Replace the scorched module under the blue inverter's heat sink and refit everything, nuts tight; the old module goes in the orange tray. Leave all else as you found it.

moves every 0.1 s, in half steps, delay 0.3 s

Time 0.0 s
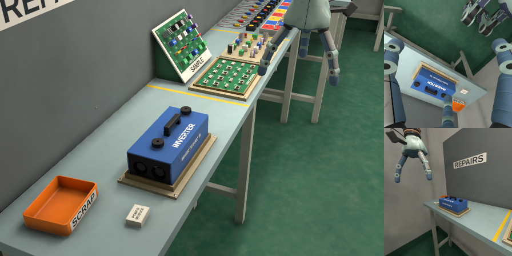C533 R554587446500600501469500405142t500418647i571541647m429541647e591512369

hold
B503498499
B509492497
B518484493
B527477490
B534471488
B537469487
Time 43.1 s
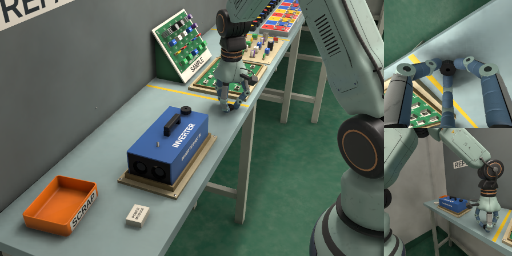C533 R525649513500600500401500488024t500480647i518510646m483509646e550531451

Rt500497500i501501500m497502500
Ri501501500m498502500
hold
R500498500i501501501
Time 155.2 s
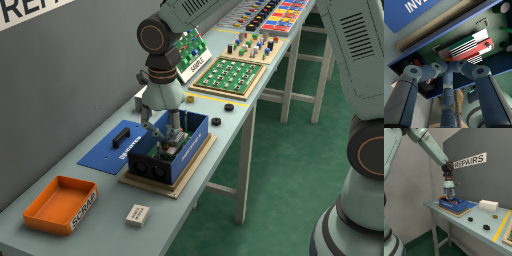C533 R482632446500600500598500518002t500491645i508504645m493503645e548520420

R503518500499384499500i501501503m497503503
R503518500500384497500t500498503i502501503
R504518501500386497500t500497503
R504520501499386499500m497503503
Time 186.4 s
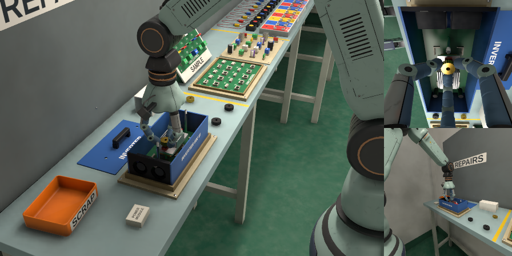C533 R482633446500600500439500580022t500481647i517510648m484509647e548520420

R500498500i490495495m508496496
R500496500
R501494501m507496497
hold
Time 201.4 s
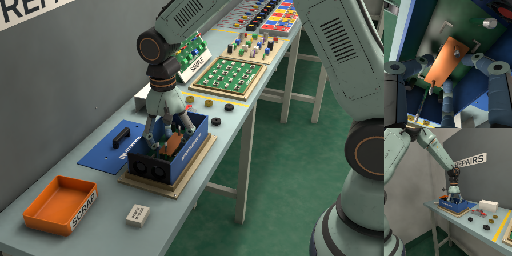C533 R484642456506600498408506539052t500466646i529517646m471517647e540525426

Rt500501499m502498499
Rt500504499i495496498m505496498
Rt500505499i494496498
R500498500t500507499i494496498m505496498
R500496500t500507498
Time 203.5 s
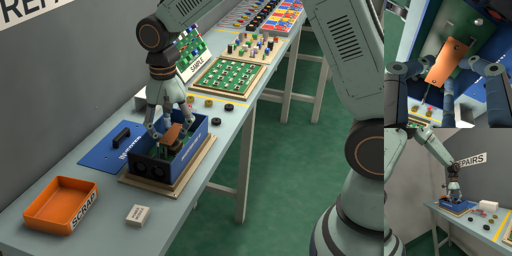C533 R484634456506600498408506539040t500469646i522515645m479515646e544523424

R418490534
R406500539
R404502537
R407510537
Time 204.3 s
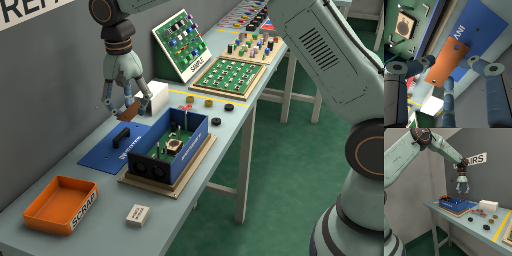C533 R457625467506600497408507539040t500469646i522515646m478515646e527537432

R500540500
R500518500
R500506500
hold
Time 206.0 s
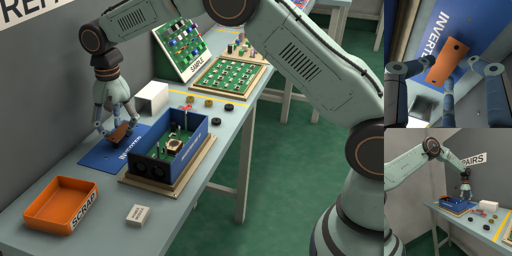C533 R450643471506600498408506539040t500469646i522515646m478515646e518548436

hold
hold
hold
hold
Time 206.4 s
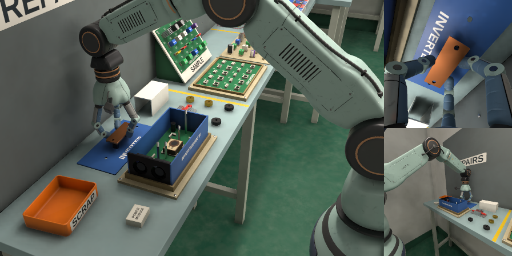C533 R450644471506600498408506539040t500469646i522515645m479515646e518548437

hold
Rt500505499
Rt500502499i499498499m501498499
Rt500499500i501500500m499500500
Rt500498500i502501500m498501500
R501500499t500496500i504502500m496502500
Rt500493500i509505501m490505501
Ri509504501m490504501
Rt500498500
Rt500501500
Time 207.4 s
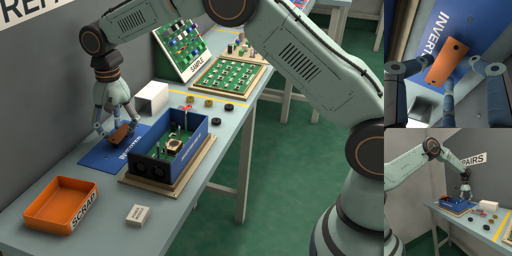C533 R450644471506600498408506539046t500465647i524516645m476516646e518548436

R500498500i502500500m499500500
R500494500
R500482500
R500466500
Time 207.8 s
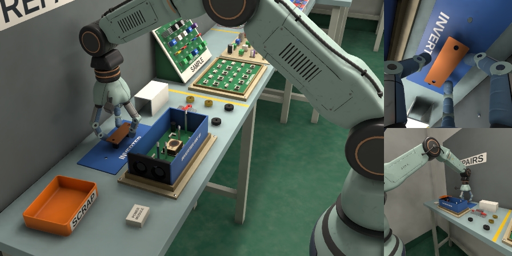C533 R450644471506600498408506539060t500461647i532519646m468520647e518548436

R503442500
R508420497499500499500m499500500
R532422486498500496500
R562440473497500492500
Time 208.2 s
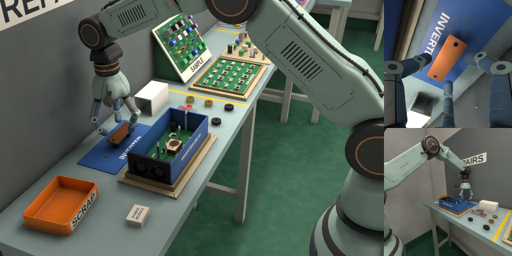C533 R450638471506600498408506539060t500462647i533519646m468519647e519547436

R585464463495500488500
R593486460494500486500
R594498458494500486500
R594502458494500486500
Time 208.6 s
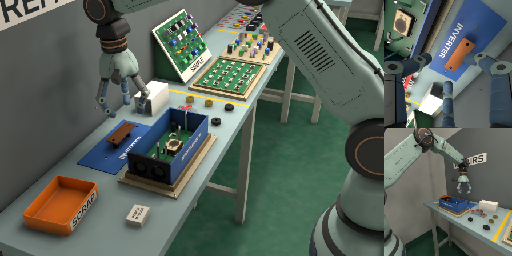C533 R460623466509599496408510539060t500462647i533519646m467519647e526537432

R580520465495500488500
R561544474497500489500
R535550486
R512542495
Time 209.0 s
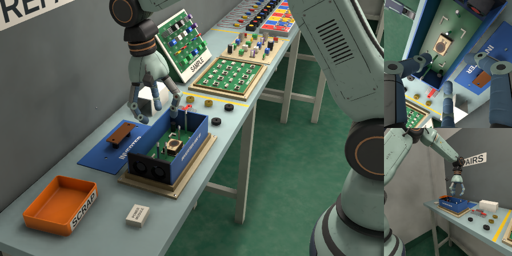C533 R480623458518598492410520538060t500462647i533519646m467519647e538527427

R501526499499500499500
R500510500
R500502500
hold
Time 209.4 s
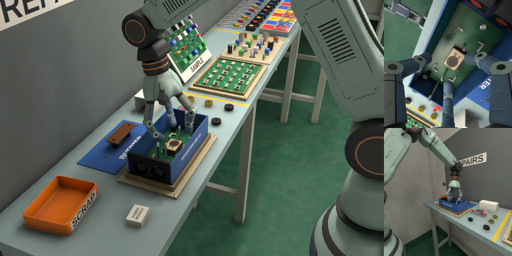C533 R487632455522597491411524538060t500462647i533519646m467519647e539526426

hold
R500512500
R500530500
R500538500
R500534500t500502500i498499500m502499500
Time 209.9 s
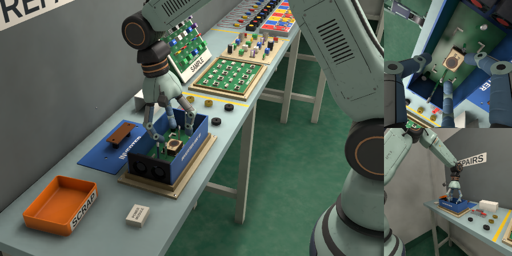C533 R487633455522597491411524537060t500462647i533519646m467519647e538527427

R500522500t500505500i496498500m504497500
R501512499t500505500
R500506500t500505500i496498500m504497500
Rt500505500i501500500m505497500
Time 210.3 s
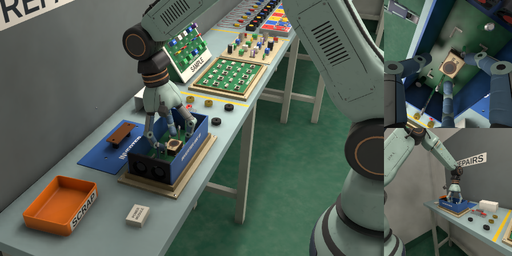C533 R487640455523597491411524537060t500462647i533519646m467519647e535529428

R500500500t500501499i498499499m503499499
R500496500t500503499i493496498m507497498
R500492500t500504498i490495497m508496497
R500488500t500505499i490495498m509495497
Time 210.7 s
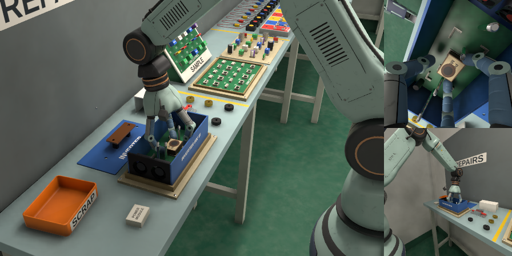C533 R487642455523597491411524537050t500469646i530517647m471516647e534530429

R500490500
hold
Rm509498498
hold
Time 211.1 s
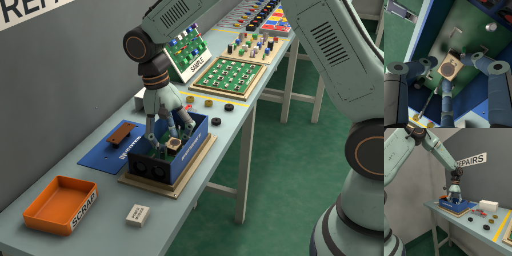C533 R487640455522597491411524537045t500473645i529515646m471514646e535529428

hold
R500488500
R500470500
R500446500
R499422499
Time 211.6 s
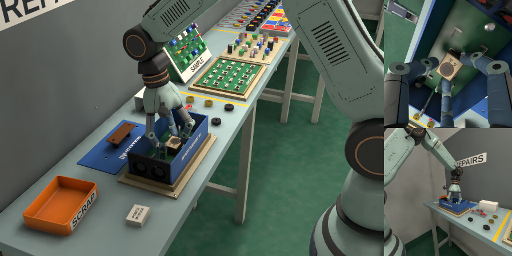C533 R487639455523597491411524537043t500475645i529514646m472513646e535529428

R484420488501500501500
R466434472500498503500
R444460455502498504500
R428484443502496507500
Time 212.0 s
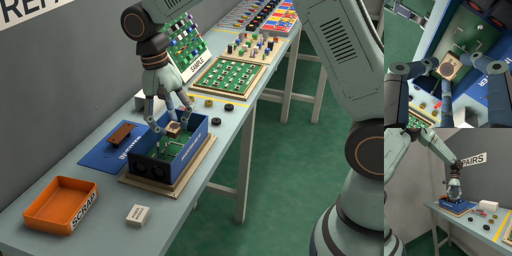C533 R486626454522597491410524538043t500475645i529514646m472513646e540526426

R423498436502496507500
R422502435502496507500
R420502436502496507500
R420500436500496508500
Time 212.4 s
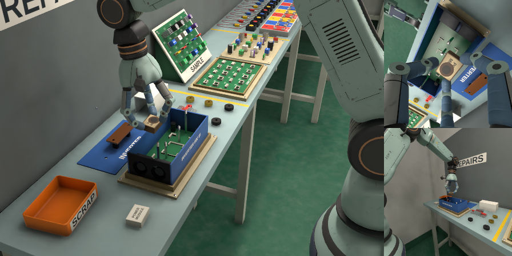C533 R473619444518598493409520536043t500475645i529514646m472513646e539525422

R420500436502496510500
R422500435503494508500
R422500435503494508500
R420502436500496508500
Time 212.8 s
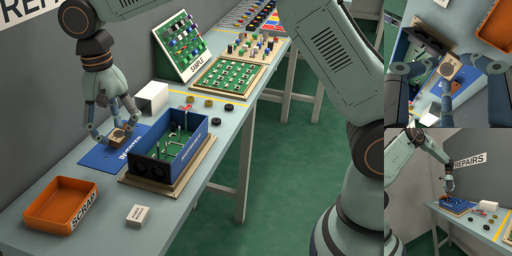C533 R456619430514599495407515533043t500475645i529514646m472513646e530531419

R423512439500496508500
R429524441502496507500
R445546456502496507500
R470570476
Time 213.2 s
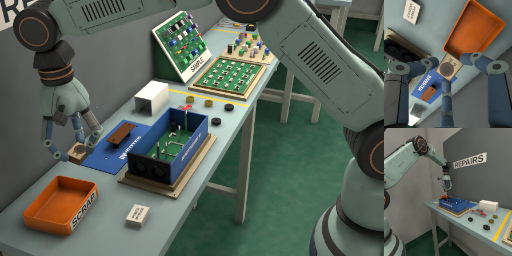C533 R438619416509600497405509530043t500475645i529514646m472513646e519539414

R490566493
R499546499
R501524501
hold
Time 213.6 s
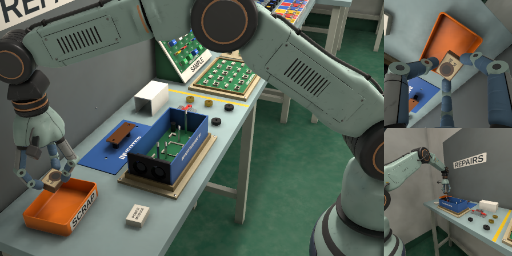C533 R428631408506600498404506528043t500475645i529514646m472513646e510549409

R500500500
hold
hold
R501516499
R501532499
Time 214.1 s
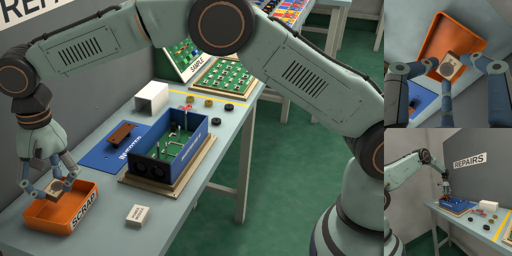C533 R428635408505600498404505528043t500475645i529514646m472513646e509551409

R501540499
R503540497
R501532499
R501524499
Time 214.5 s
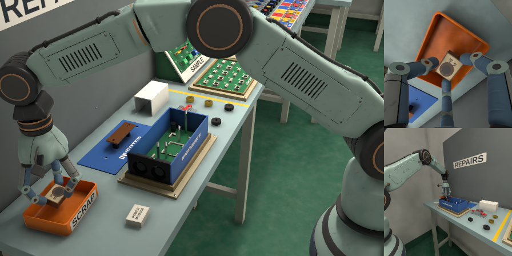C533 R428640408505600498404505528043t500475645i529514646m472513646e508552409

R500514500t500497501i494500499m506500499
Rt500493501i499502500m501503500
Rt500490501i502504500m498505500
Rt500492501i502505500m497505500
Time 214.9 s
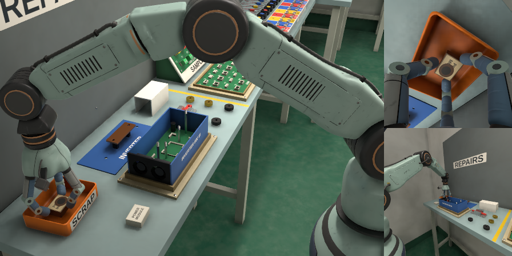C533 R429646407505600498404505528043t500475645i529514646m472513646e507554409

Rm498505500
hold
R500496500m500501500
R500494500m500499500
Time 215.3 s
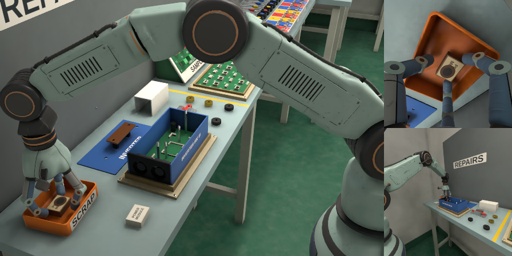C533 R429646407505600498404505528055t500465646i531517646m469517646e507554409

Ri500499500
hold
hold
R500482500
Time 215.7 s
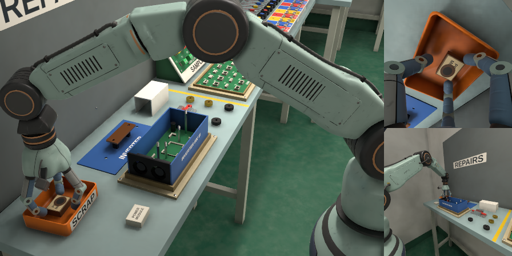C533 R429646407505600498404505528057t500464646i531519646m469519646e507554409

R500462500t500497500i502501500m498501500
R506440500
R521430498500500497500
R552450493500500494500
R583478489498500493500
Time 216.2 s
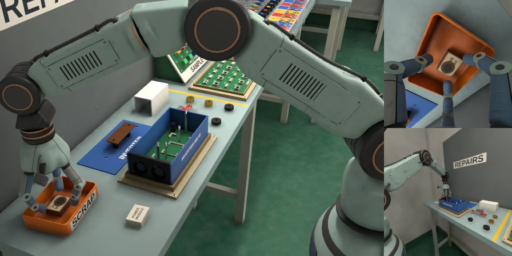C533 R429642407505600498404505528057t500464646i532518646m469518646e508552409

R598494487497502492500
R598498487497502489500
R598500487497500489500
R596502487497500489500
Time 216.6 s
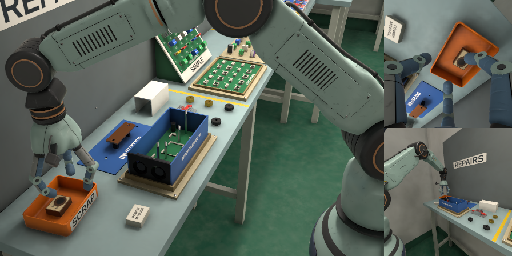C533 R439632406508600498404508528061t500461646i533519646m467519646e517541409

R589512488498500490500
R570524491500500492500
R539532495
R513530498
